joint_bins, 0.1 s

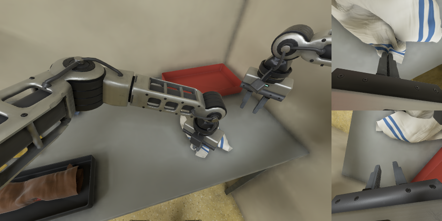R joints 100 58 -107 104 -87 81 -100, 437 -279 143, 0 0 -100, 58 82 0, 30. L joints 80 -8 -107 80 -97 73 52, 356 -113 21, 0 0 -100, -62 -79 0, 2. Torso joints 417. Base. Head 0 49. Camera 119 0 487, 66 0 -75, 0 -100 0

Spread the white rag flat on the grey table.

128 128 128 128 128 128 128 69 132 130 131 132 131 131 124 0 128 128 128 128 128 128
